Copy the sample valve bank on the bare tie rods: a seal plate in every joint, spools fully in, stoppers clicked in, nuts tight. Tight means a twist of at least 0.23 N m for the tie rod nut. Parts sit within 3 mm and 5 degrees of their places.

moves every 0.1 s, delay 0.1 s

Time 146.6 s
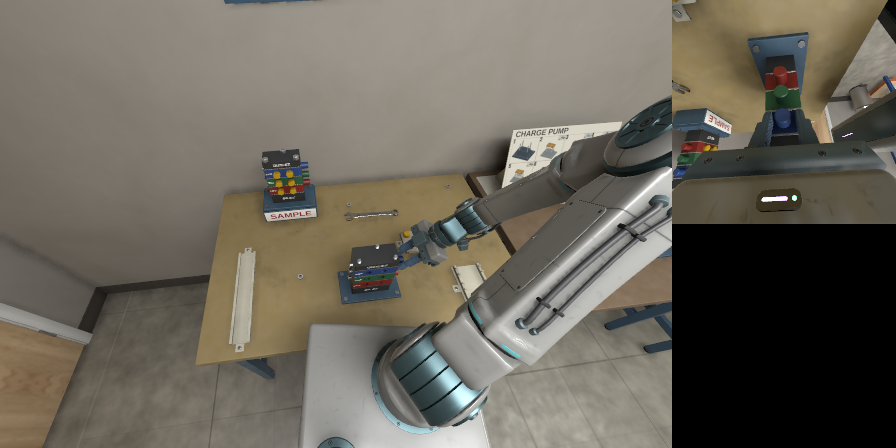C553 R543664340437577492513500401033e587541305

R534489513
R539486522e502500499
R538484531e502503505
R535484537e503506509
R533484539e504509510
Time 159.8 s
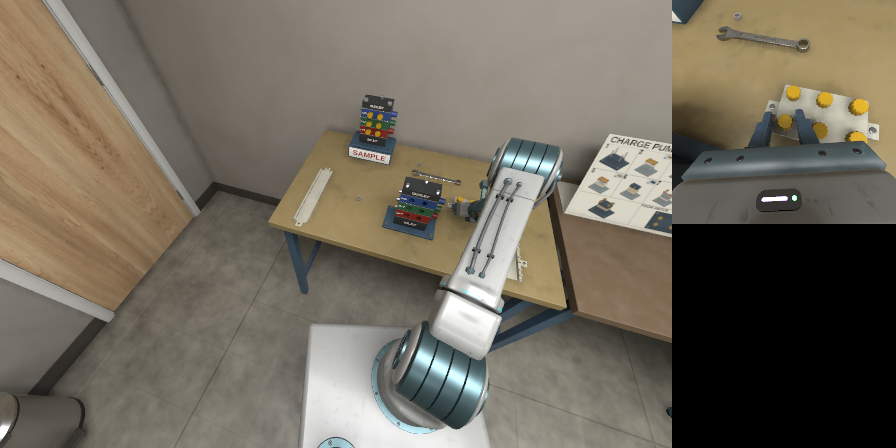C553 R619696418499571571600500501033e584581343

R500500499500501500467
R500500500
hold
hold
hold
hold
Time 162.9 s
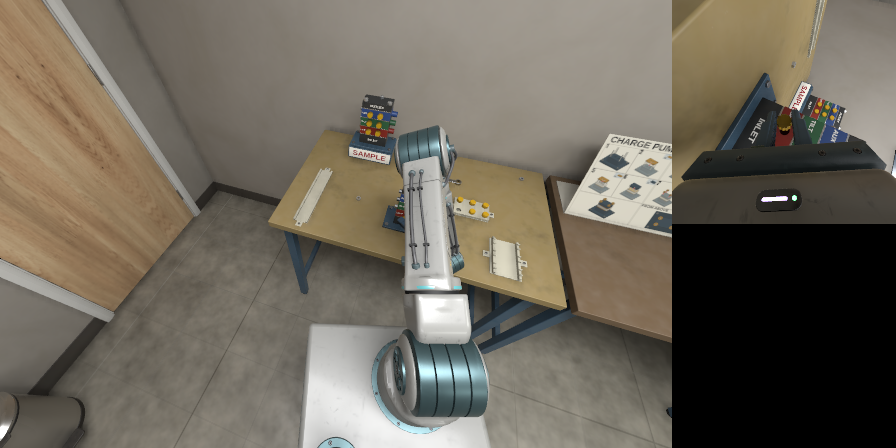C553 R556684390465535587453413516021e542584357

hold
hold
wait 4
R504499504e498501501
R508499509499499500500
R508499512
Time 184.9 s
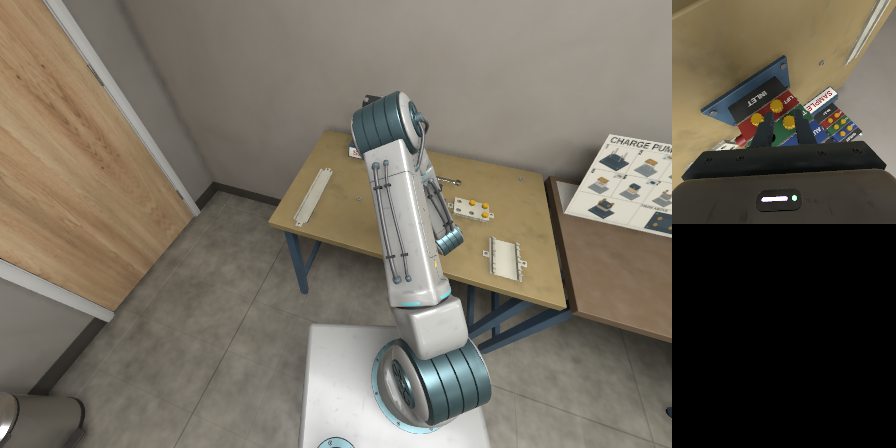C553 R561674385488564576424445535029e520563345

R544488471490520525500
R550495484490521526500
R554501497490521525500
R554507508490521525500e545508501
R552511517490521525500e540516505
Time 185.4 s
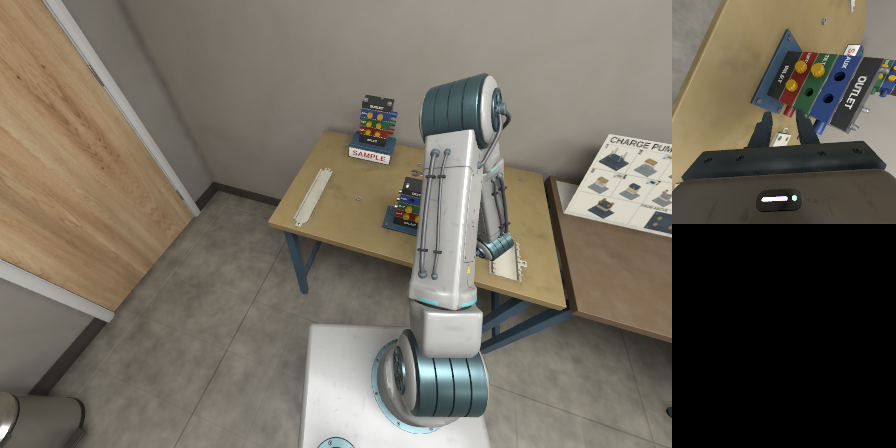C553 R585670376485571569471430565034e545554341

R548514523490521525500
R546515527490521525500
R545515530491522525500
R543515532491522525500
R541515534491522525500e531536508
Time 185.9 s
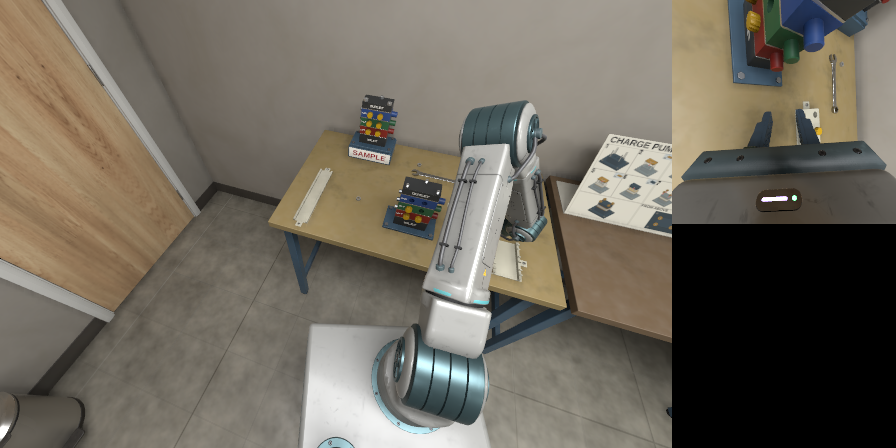C553 R609678389478574563528443577034e565564344

R540514536491521525500
R539514537491521525500
R538513538491521524500
R534510536492520522500
R528508532493517519500
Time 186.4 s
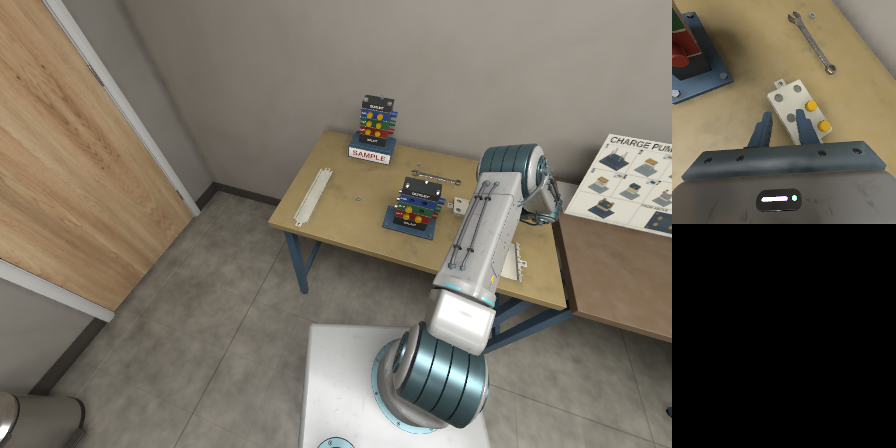C553 R629685407468573560573478565034e582585346

R522505525495514515500
R516503518497510511500
R509501512498506507500
hold
R501500502
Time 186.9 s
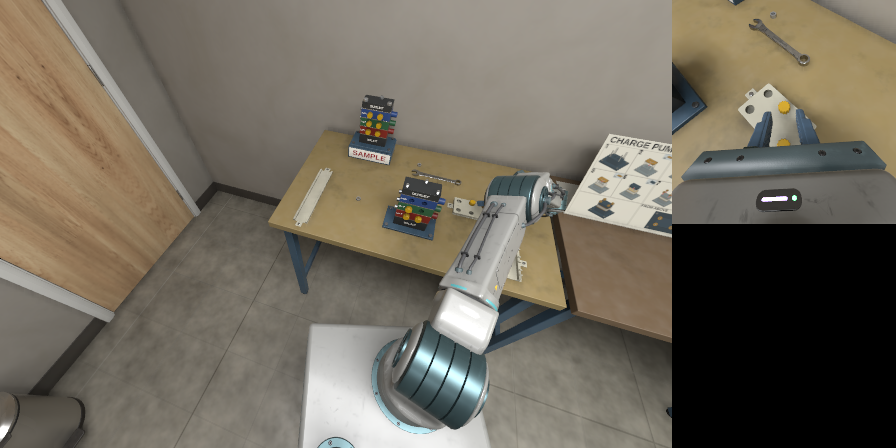C553 R638688417464571560586500551034e593602343

hold
hold
hold
R496506506
R492513512
R490518515
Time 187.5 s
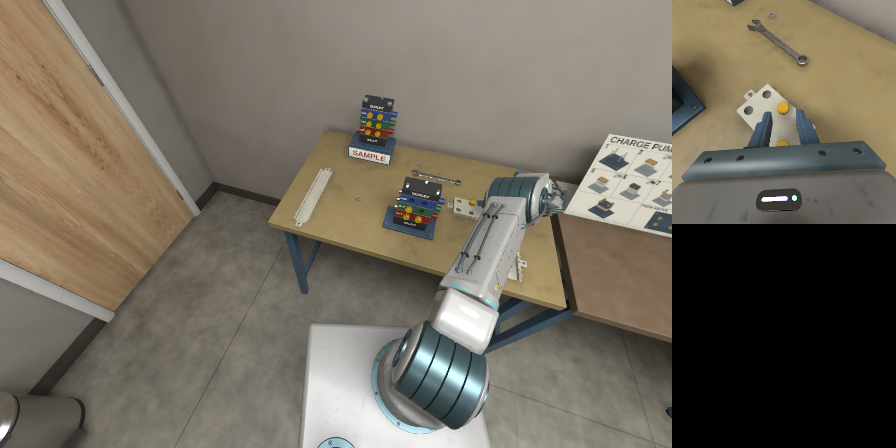C553 R638688418464571561586500551034e593603343

R491517514
R493513511
R495510508
R498505504
R499502502
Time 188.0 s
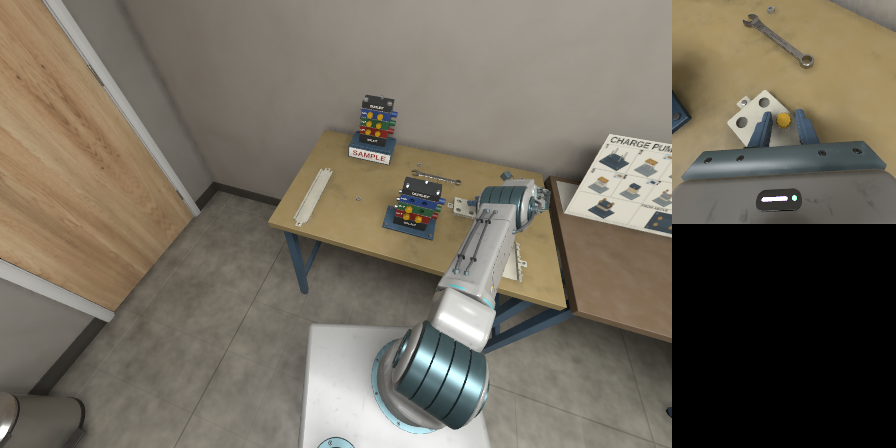C553 R634696424464571561586500551034e592611344

hold
R500500500500501500466
hold
hold
hold
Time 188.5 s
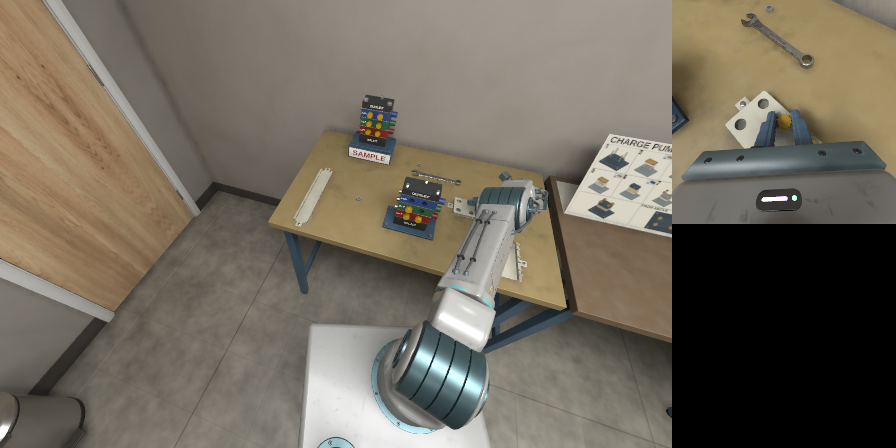C553 R634696425465571561587500550021e592611345

hold
hold
R497488497501498498500e494488505
R493479494502495495500e486473507
R482479485505489487500e477458511
R471487476507483480500
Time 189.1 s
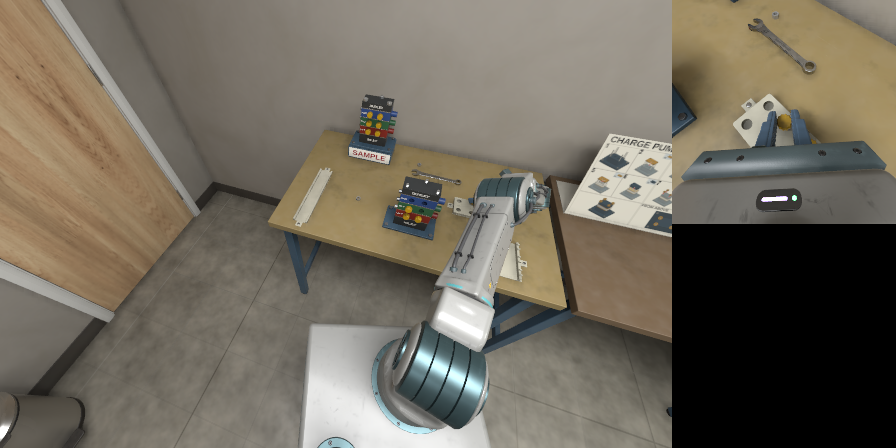C553 R632691423466571561584494554020e589606346

R466492470509480476500
R466493467509479475500
R468493465509479475500e469460501
R469493466508479475500
R469493466509479474500
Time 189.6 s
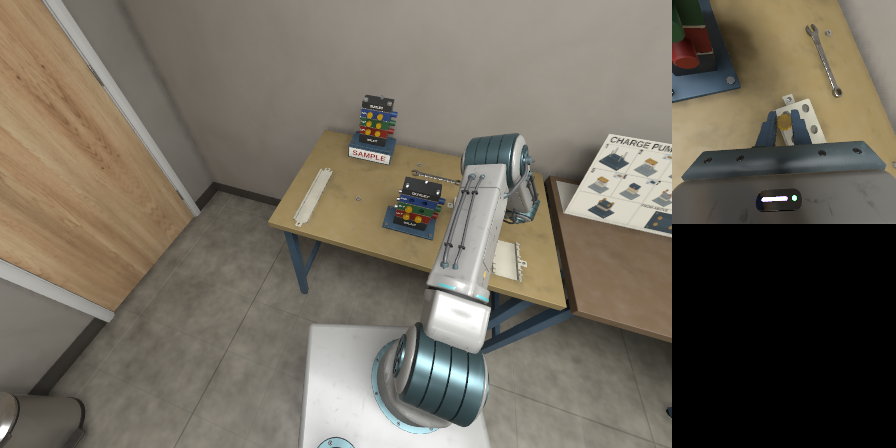C553 R616686407475574563550454573020e574582349

R470492465509479474500
R469492466509479475500e473478498
R468492468509479475500e473483499
R467493470509479475500e470487501
R466492471509479475500
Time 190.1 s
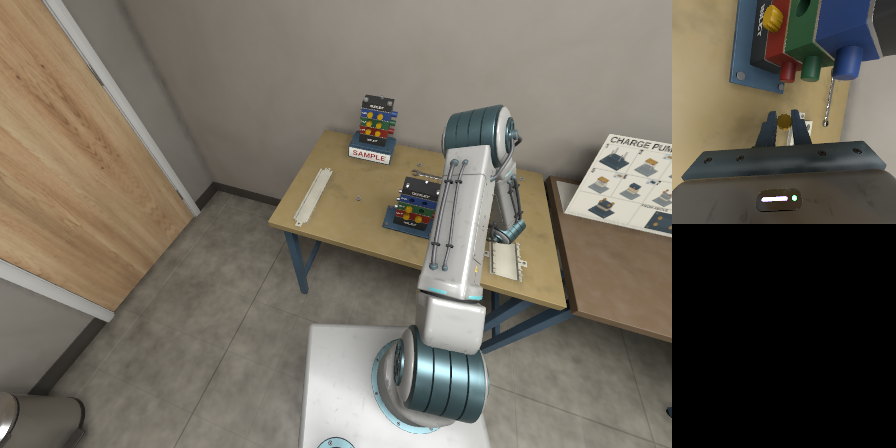C553 R600682390485572568495431572020e560568348

R463491475509479475500
R460492481509479475500
R458492490509479475500
R458493499509480476500
R463494508508482479500
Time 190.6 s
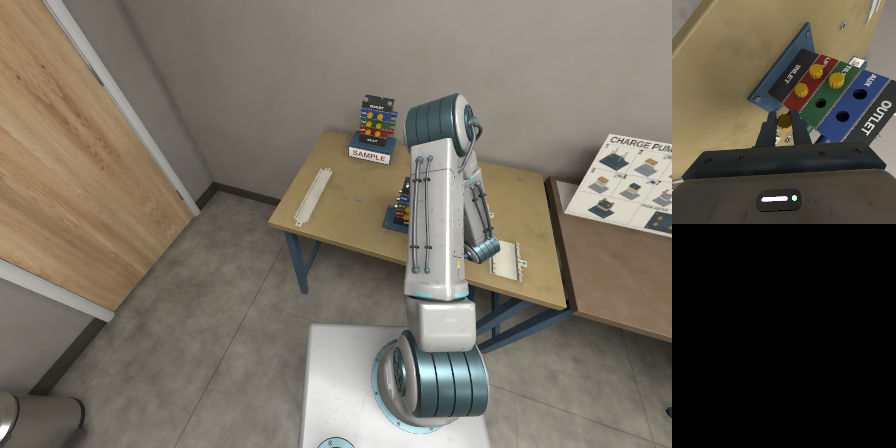C553 R580678380489566574441436549020e542565348

R470496513507485482500
R480498513505489487500
R487499510504493491500
R494499506
R498500502501499499500
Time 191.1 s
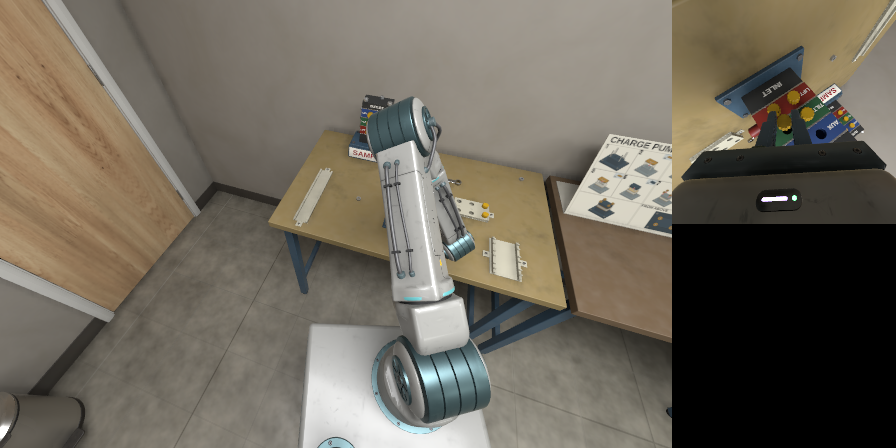C553 R568676386489561578418450528020e527567349

hold
R500500500
hold
hold
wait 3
R503498505499499500500
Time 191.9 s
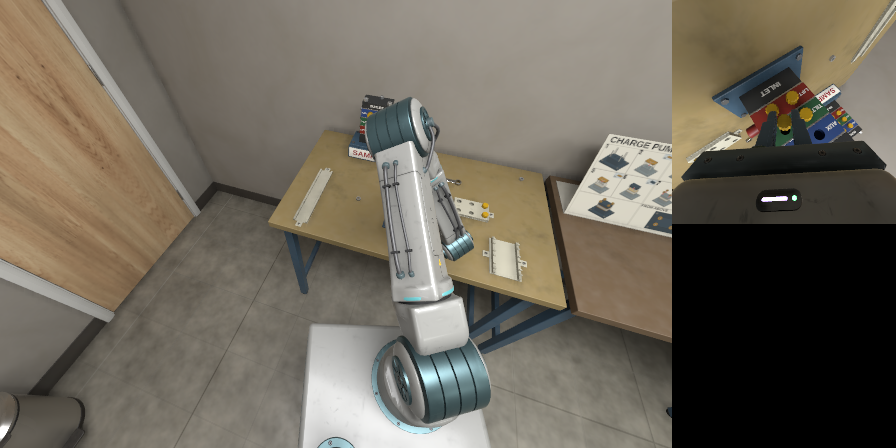C553 R568676386489561578418450528020e526567349

R507496511498498500500
R508496513498499500500
R506499513
R503500512
R503500510
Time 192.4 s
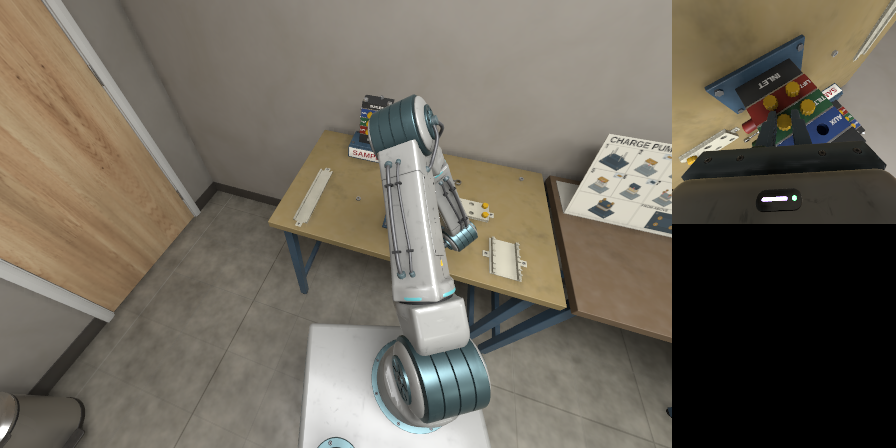C553 R570675391488563577418450528020e527566348

R502499508
hold
R500499502
R498499497
R498499496
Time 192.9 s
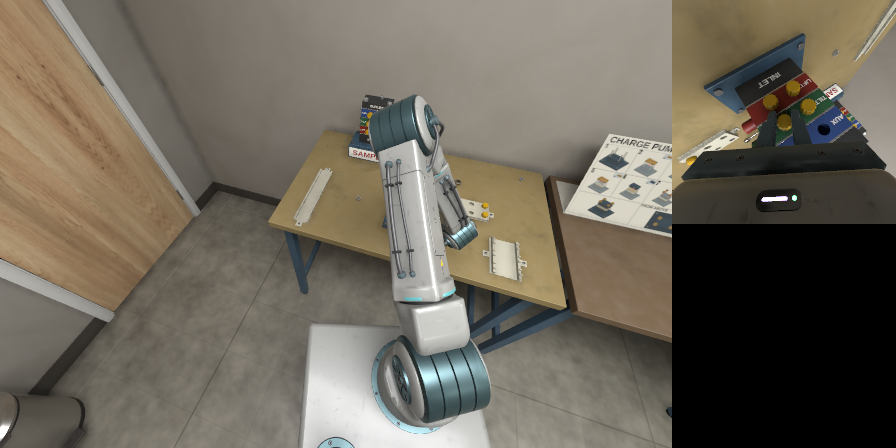C553 R571675391488563577418450528020e527566348

hold
hold
R498499497499499501510
R498499497500499501509
R499499497500500500500
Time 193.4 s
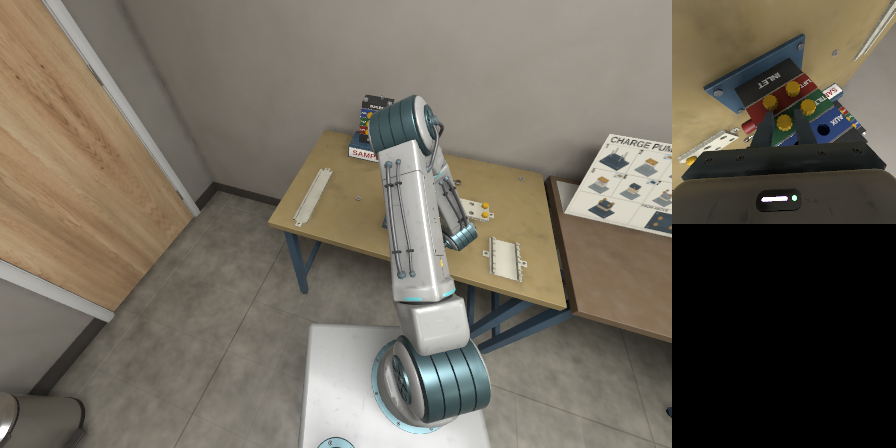C553 R570675391487563577418450527030e527566348

hold
R499501493499501501500
R497501481499502503500
R504501470497507508500
R519503465494514516500
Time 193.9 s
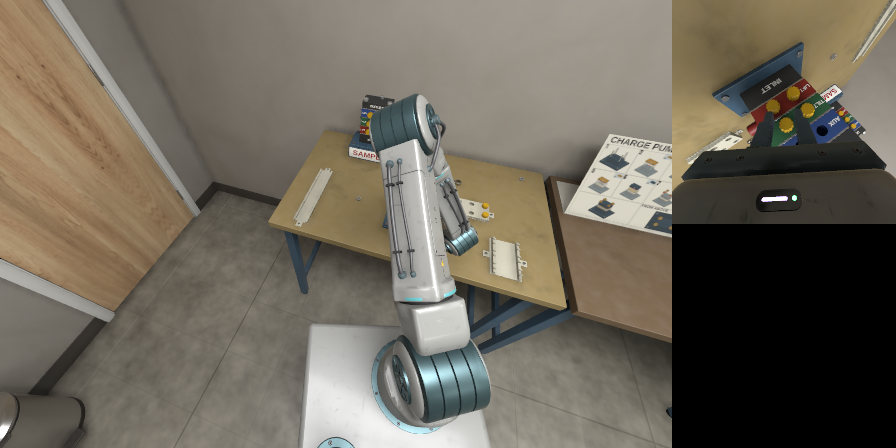C553 R570675386488563576420448530029e528565348

R533504470492519523505e542495499
R542506480491521525500
R544507492490520525500
R545508501490520525500
R546508509490521525500
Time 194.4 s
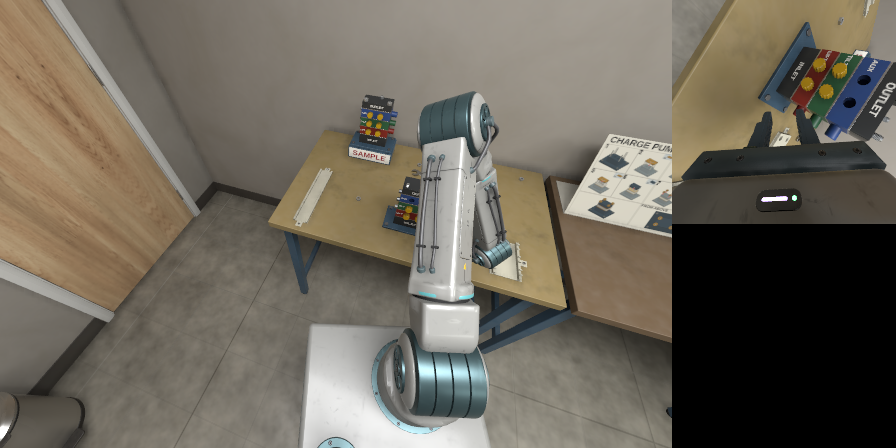C553 R588678375486569571461431560034e547563347

R545507515490521525500
R543506518490521525500e532512498
R542507520490521525500
R542507522490522524500
R541506523491522524500
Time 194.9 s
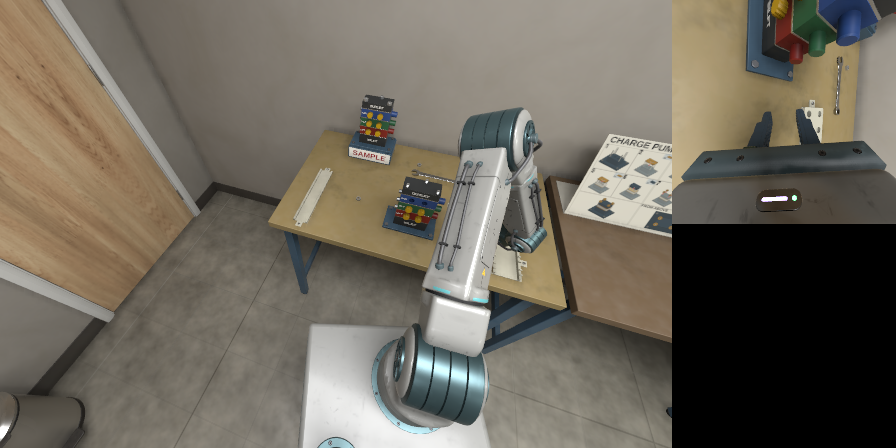C553 R610682383479574564517438577034e567568345

R540506523491522525500
R541506523491521525500e531531499
R541506523491521525500e530534498
R540506522491521524500e530536496
R537505519492520522500
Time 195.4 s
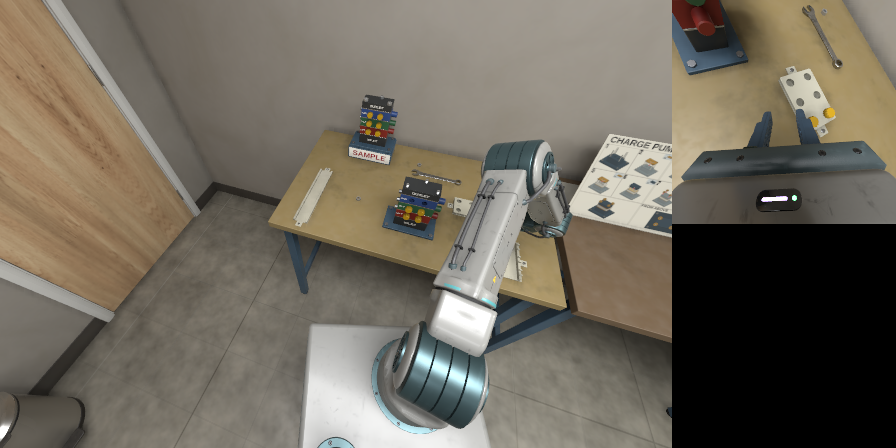C553 R631685395470574561566470569034e583582344

R533504515493517519500
R526503510495514516500
R519502507496510511500
R512501504498506506500
R505500503
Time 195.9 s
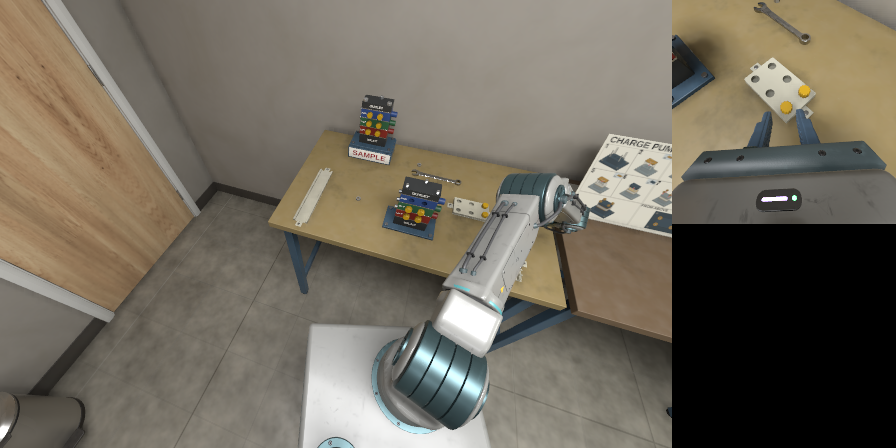C553 R645687401465571561586499551034e596597340

R501500500500501501500
R500500500
hold
hold
R496506506
R492513512
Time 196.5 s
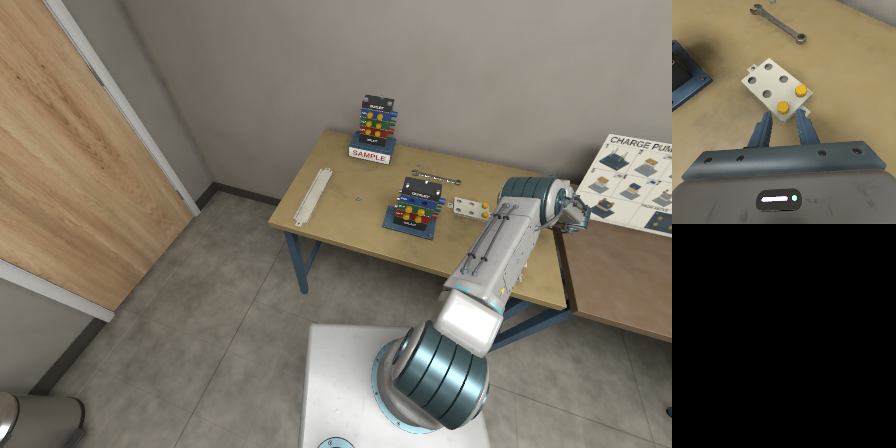C553 R646688402464571561586500550034e597599339

R490518515
R492517514
R493513511
R494510509
hold
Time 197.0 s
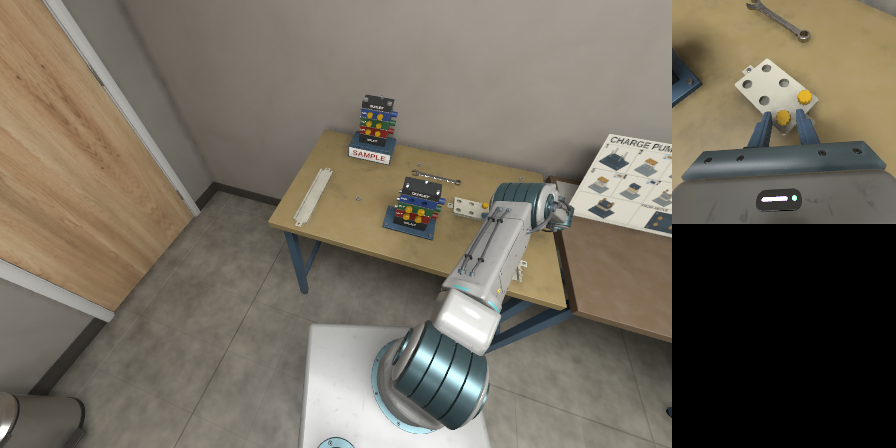C553 R642695408464571561586500550034e596605341

hold
R500500500
R500500500500500500466
hold
hold
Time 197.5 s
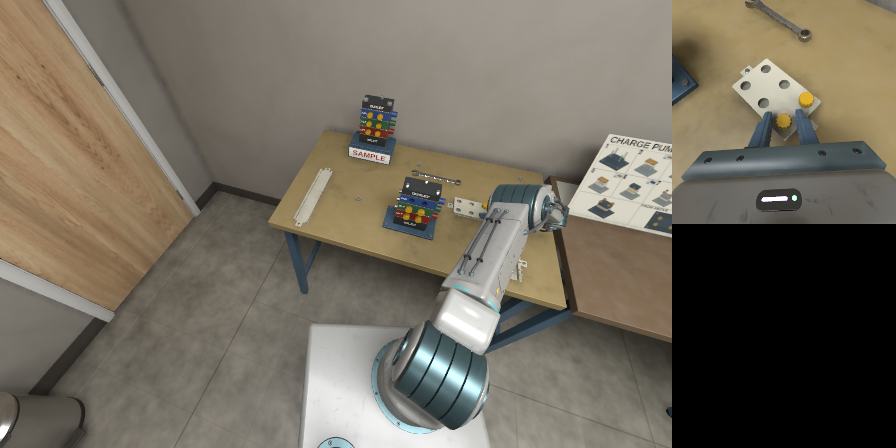C553 R641696409464571561586500550022e596606341

hold
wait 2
R496488499501499498500
R491478497502496495500e485474507
R476476491505490487500e473459512
R462483484507483480500e464453513
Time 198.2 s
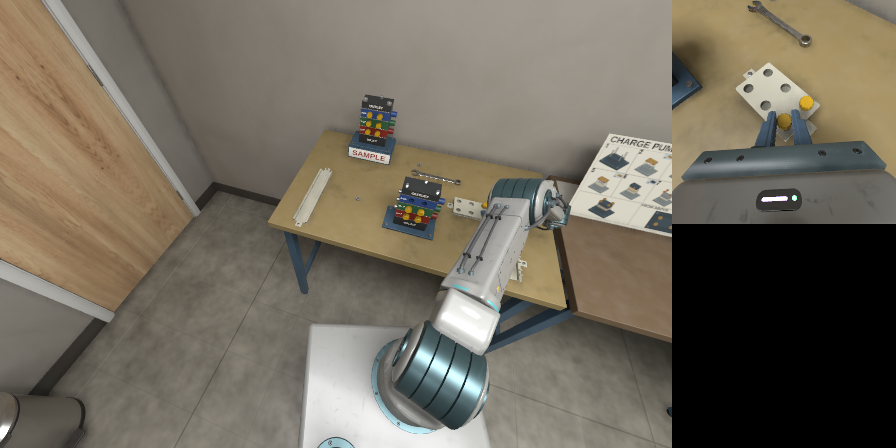C553 R640692409466571561585496552021e593601343

R454486480508480476500e460449510
R454487477509479475500e461454506
R455487475509479475500e462458502
R456487474509478475500e464464500
R456487475509478475500
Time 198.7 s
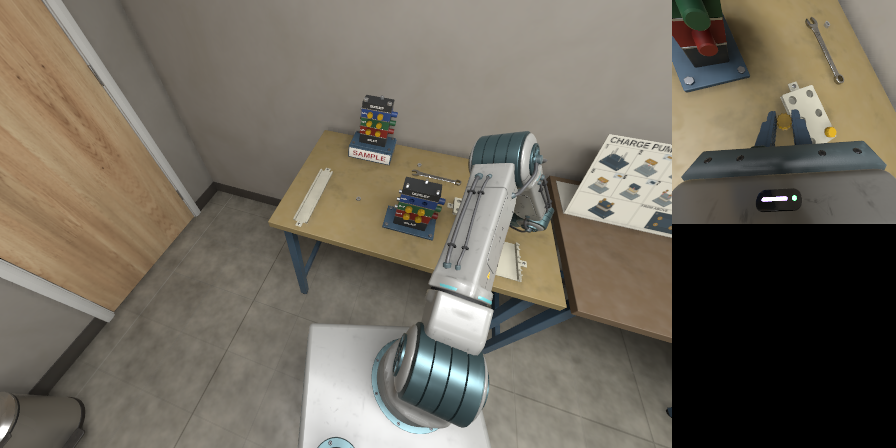C553 R619684399475574563555457572021e574577347

R456487475509479475500
R456487476509479474500
R456487476509479474500e461477496
R455486478509479475500e459481497
R454486481509479475500
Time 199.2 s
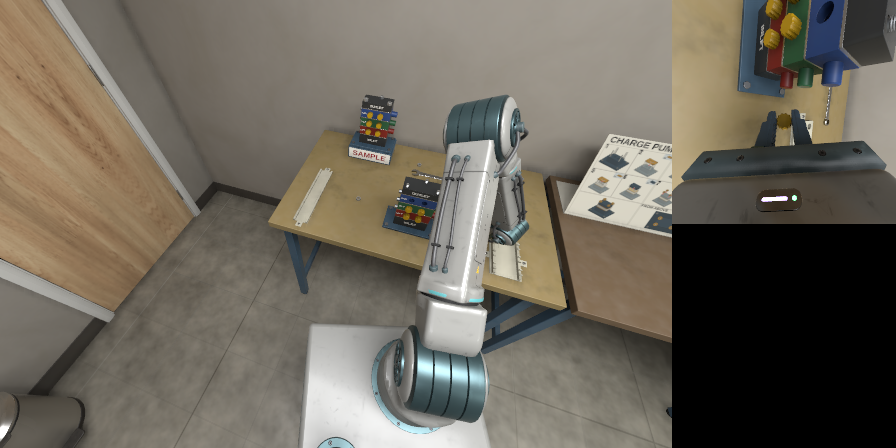C553 R596677386484572567501432573021e556562345

R453486486509479475500
R452487491509479475500
R451487500509479475500
R454488508509480476500
R462490516508483479500
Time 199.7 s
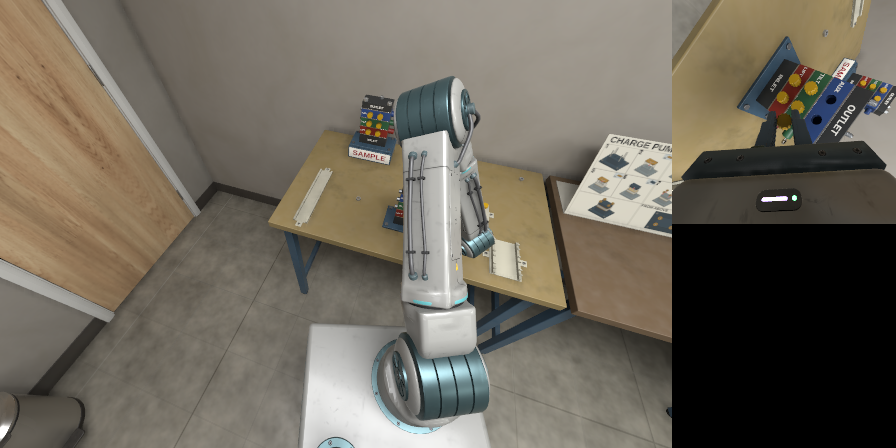C553 R572670380489567573446434552021e533555342

R471493520507486483500
R481496520505489487500
R488497515504492491500
R495498508502496495500
hold
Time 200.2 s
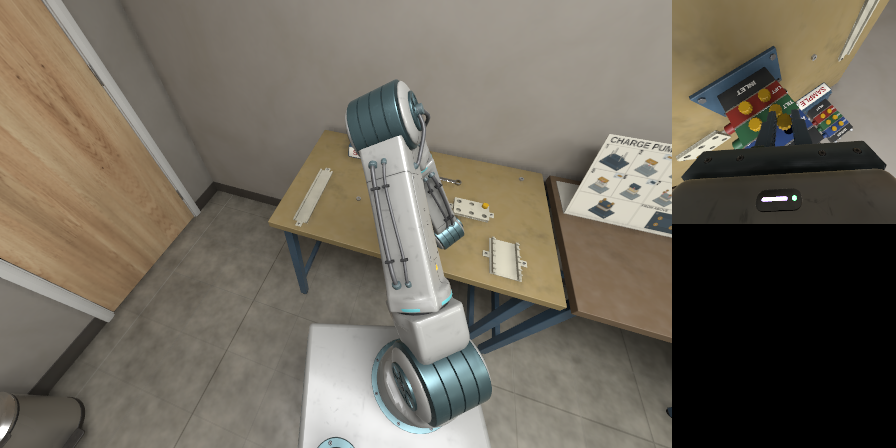C553 R558666389489562578419449529021e517556340

hold
hold
R499500500
hold
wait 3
R504498504500498500500
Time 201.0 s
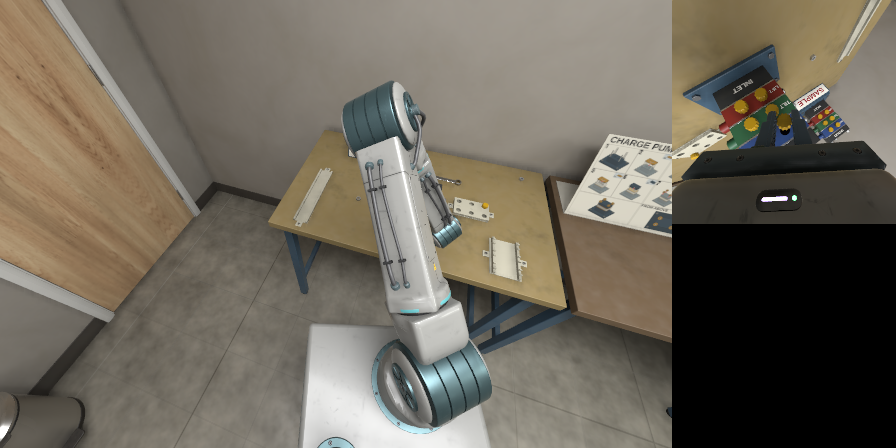C553 R558666389489561578418450528021e516556340

R507496509500496500500
R507497511
R505499511
R503500509
R503500509
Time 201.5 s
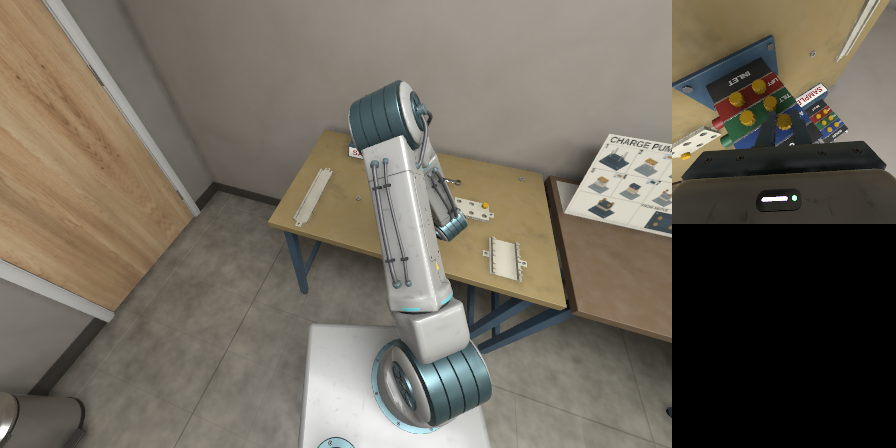C553 R560665393486561578417450525021e518557341

R503500509
R503500508
hold
R502500507
R500500502
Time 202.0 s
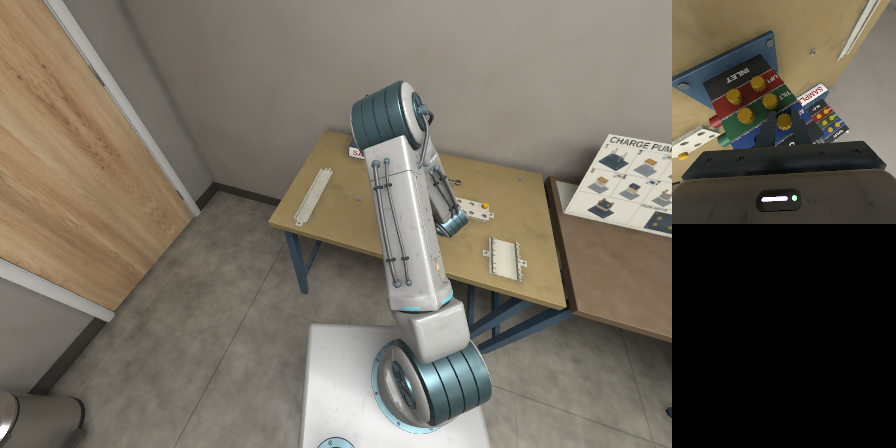C553 R561665396486562577417450525021e519557342

R499500498
R498500497
hold
R499500497
hold
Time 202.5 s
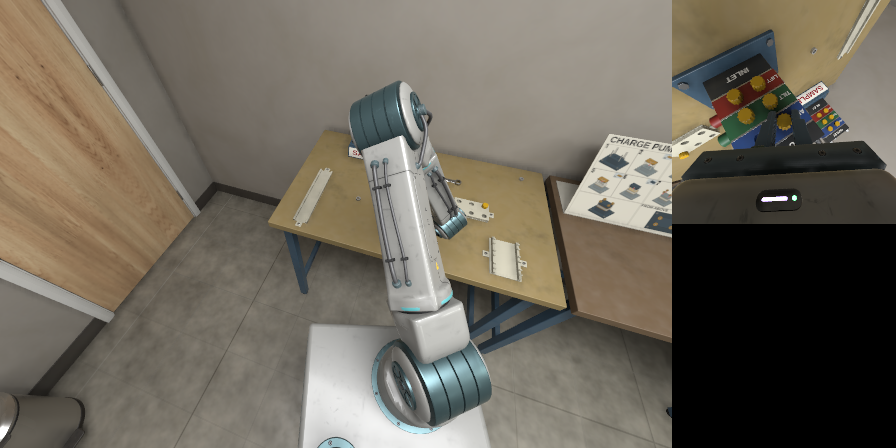C553 R561665395487561578417450525021e518557341

R499500497499499501510
R499500497499499501508
R499499496
R499500486500501501500
R501501474499503504505
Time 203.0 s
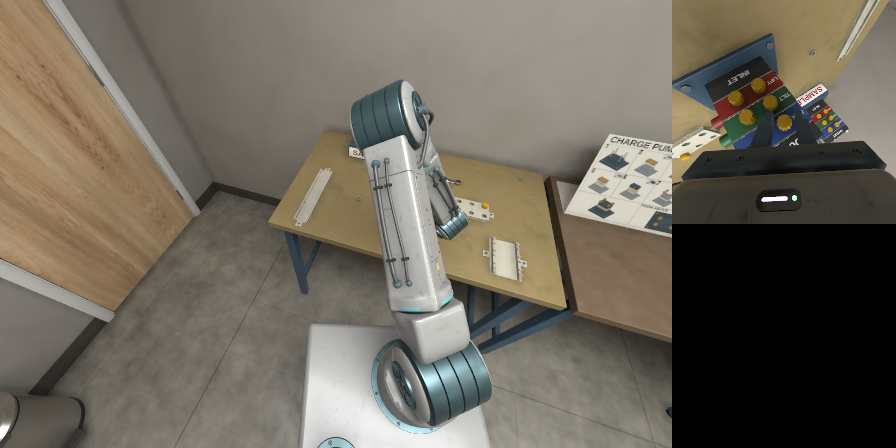C553 R560665393486562577417450525029e519556341

R518501468495510512500
R538502470492517520500
R553501481490520525500e551494502
R557501493490521526500
R557500504490521525500
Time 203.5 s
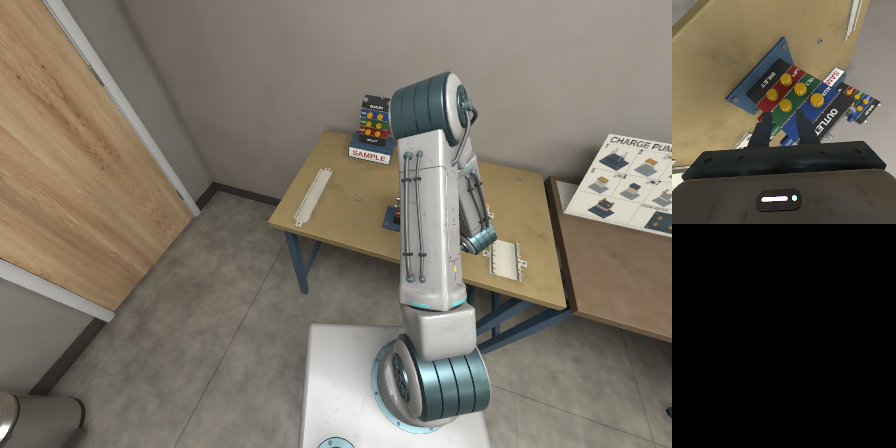C553 R576666381486566574444433549034e533553341

R557501510489521525500
R556501516489521525500
R555502520490521525500e538516504
R553503523490521525500e535522507
R552504524490522525500e536526507
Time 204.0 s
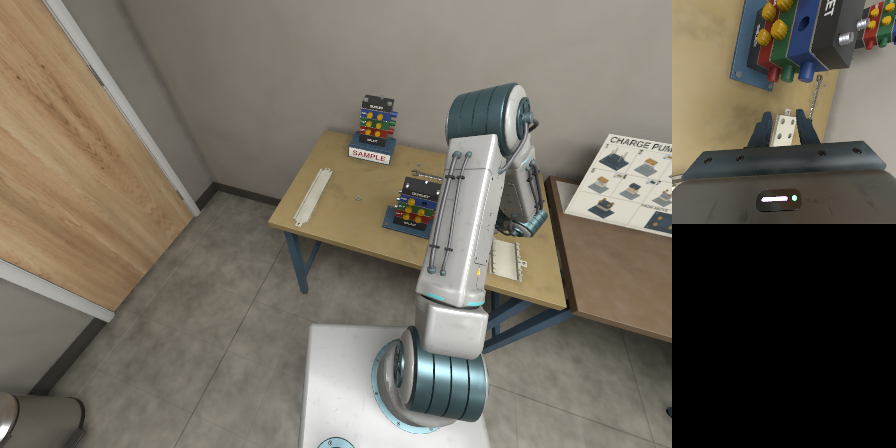C553 R605667388481572567499432573034e556557341

R551506526490522525500e537530506
R550508528490522525500e539536506
R549512529490522525500e540542505
R548515529491522525500e542547502
R545520528491521525500e543555498
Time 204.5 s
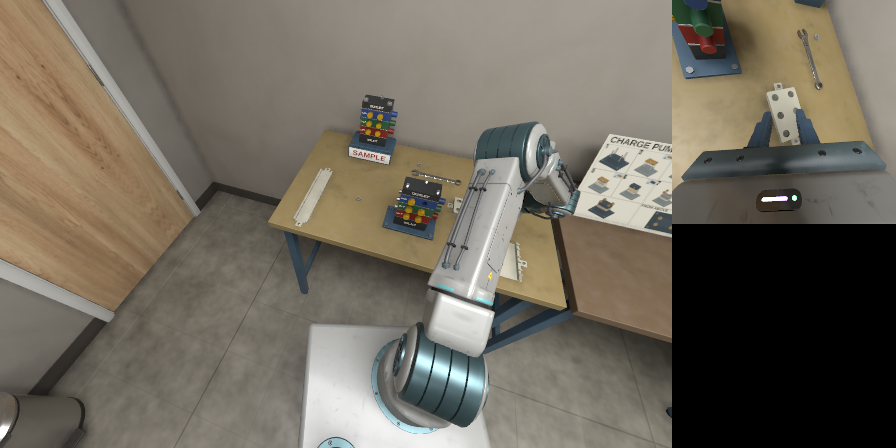C553 R631671402473574561553458574034e576574344

R542524526491521524500
R533528521492519521500
R525527516494516518500
R515522510496512513500
R509517506498508509500
